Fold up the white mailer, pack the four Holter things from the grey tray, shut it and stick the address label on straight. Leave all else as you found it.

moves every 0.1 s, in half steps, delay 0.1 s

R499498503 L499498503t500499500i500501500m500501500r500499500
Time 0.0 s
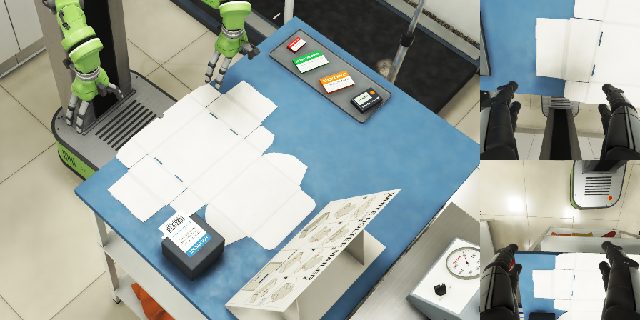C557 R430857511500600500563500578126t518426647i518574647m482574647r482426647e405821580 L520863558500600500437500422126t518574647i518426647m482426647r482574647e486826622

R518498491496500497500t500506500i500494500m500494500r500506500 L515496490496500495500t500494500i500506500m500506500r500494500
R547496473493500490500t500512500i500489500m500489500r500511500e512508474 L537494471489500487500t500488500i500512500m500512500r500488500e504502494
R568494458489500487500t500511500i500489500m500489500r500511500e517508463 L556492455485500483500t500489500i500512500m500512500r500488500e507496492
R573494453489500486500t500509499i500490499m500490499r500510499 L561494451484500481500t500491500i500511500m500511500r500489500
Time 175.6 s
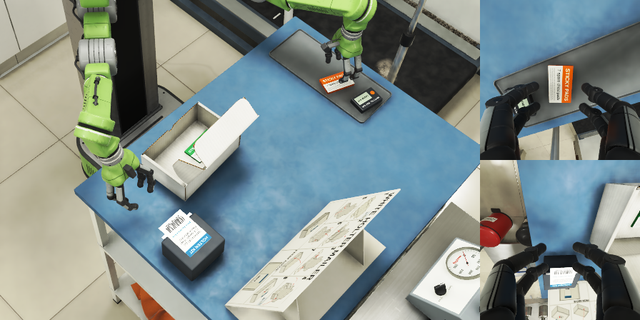C557 R462864451533594487560490580040t518472646i518528647m482528647r482472647e433829533 L604873570500600500458500591065t519541647i518459647m482459647r482541647e540827610

hold
R470504479 L496524500
R442508455 L491542500
R429508446 L491536500
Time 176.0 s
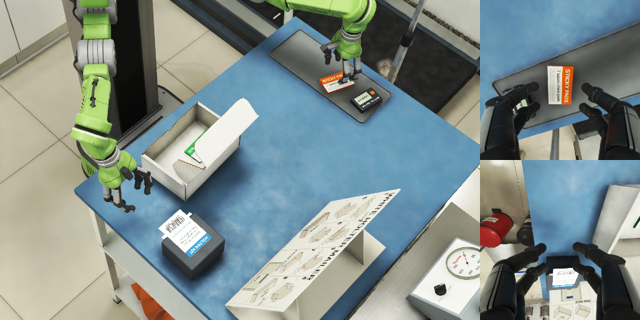C557 R459864448533594487560490580040t518472646i518528647m482528647r482472647e432828531 L603876570499600500458500591065t519541647i518459647m482459647r482541647e540828610

R436506451
R456504468 L498500501
R475500485
R492498497
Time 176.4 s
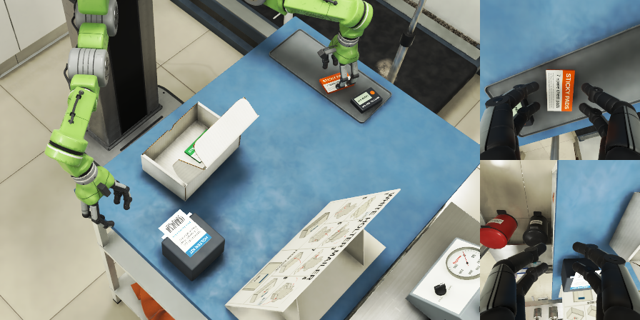C557 R448866439533594487560490580040t518472646i518528647m482528647r482472647e428827523 L602879570500600500458500591065t519541647i518459647m482459647r482541647e538830610

hold
hold
hold
hold
hold
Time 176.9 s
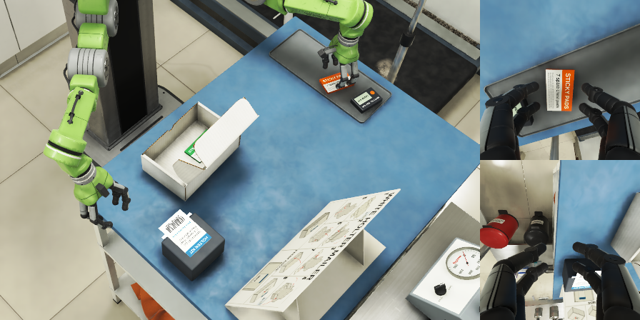C557 R447866439533594487560490580040t518472646i518528647m482528647r482472647e428827522 L603879570500600500458500591065t519541647i518459647m482459647r482541647e538830610

hold
hold
R499498503
L499498503
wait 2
L507506505500498500500t500501500i500499500m500499500r500501500
L512514507
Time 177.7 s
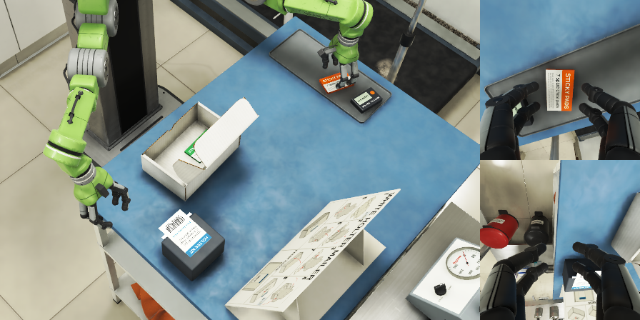C557 R447866439533594487560490580040t518472646i518528647m482528647r482472647e428827522 L602879570500600500458500591065t519541647i518459647m482459647r482541647e538830610

L511528508499498498500
L503540505
L499544503
L499538503
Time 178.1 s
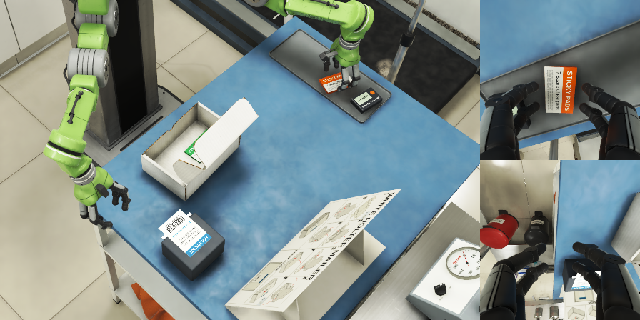C557 R447866439533594487560490580040t518472646i518528647m482528647r482472647e428827522 L604884571500600500457500590067t519542647i518459647m482459647r482541647e539833611

L499520503
L499508503
Li500499500
hold
